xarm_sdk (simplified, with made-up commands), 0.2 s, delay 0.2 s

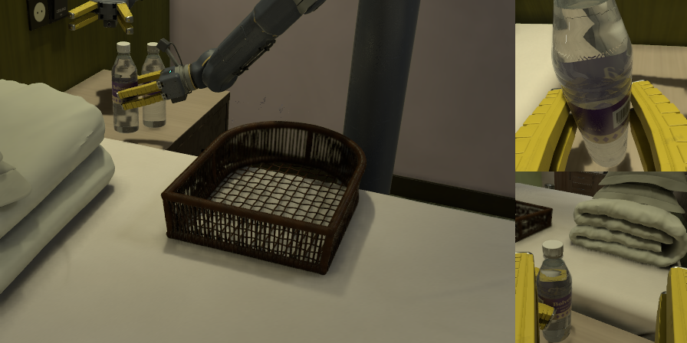R 638 -316 199, 49 87 -7, 87 -49 1, 110. L 619 -199 52, 80 -50 -34, -53 -85 1, 51. Camera 1139 1347 686, -45 -77 -46, -87 48 5
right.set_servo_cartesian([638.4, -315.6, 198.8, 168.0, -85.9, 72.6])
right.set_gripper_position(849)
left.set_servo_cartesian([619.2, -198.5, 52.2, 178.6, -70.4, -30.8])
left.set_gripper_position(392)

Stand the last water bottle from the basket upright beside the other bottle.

right.set_servo_cartesian([638.2, -315.6, 198.9, 167.8, -85.9, 72.8])
left.set_servo_cartesian([620.6, -198.6, 23.8, 179.6, -70.0, -31.4])
left.set_gripper_position(308)
